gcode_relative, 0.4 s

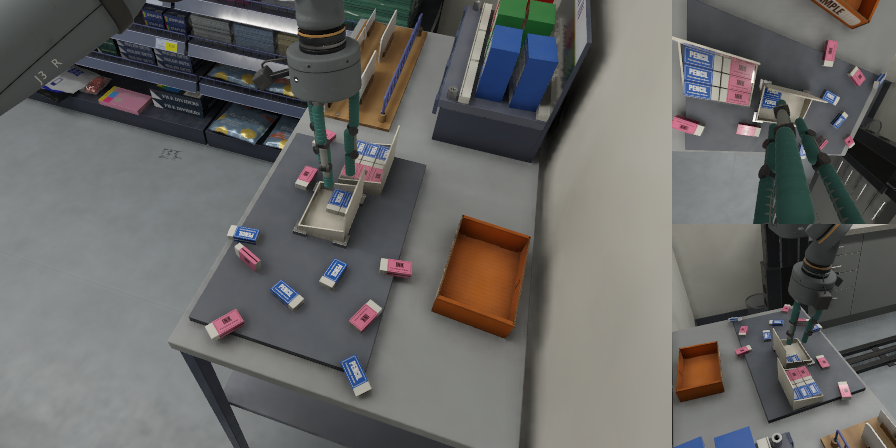R 634 -244 954, -15 -17 -97, -50 -84 22, 37. Camera 122 -396 1483, 60 17 -78, 31 -95 4

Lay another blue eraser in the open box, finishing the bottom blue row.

G91 G1 X-77.6 Y-22.9 Z21.5 A4.9 B-5.2 C-5.7 S43.8
